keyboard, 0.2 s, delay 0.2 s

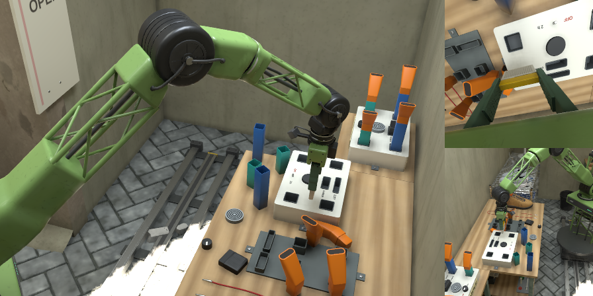R 266 900 1102, -1 100 -1, 32 1 95, 67. Base. Camera 1049, 0 58 81, 100 -1 0

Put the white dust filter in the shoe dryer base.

> d34 f3 w29 x11
